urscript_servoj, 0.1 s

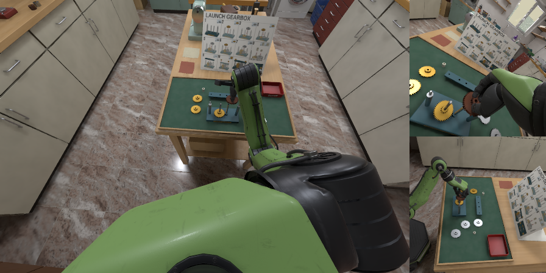R joints 19 18 122 -109 28, 506 -272 154, 0 0 -100, 87 -49 0, 11, tips 15 34 124, 24 60 125, 6 59 125, -10 43 55. Torso joints 685. Base. Camera 110 -17 639, 43 -13 -89, -29 -96 0
servoj([0.3386, 0.3076, 2.1252, -1.8969, 0.4958])
rq_move(226)
set_thumb([0.015, 0.034, 0.124])
set_index([0.024, 0.060, 0.125])
set_middle([0.006, 0.059, 0.125])
set_ring([-0.010, 0.043, 0.055])
set_torso([0.685])
set_base([0.000, 0.000, 0.0000])

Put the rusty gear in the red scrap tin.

servoj([0.4018, 0.4137, 1.9995, -1.8975, 0.6568])
rq_move(255)
set_thumb([0.016, 0.046, 0.120])
set_index([0.022, 0.052, 0.123])
set_middle([0.006, 0.054, 0.123])
set_ring([-0.010, 0.042, 0.056])
set_base([0.000, 0.000, 0.0001])
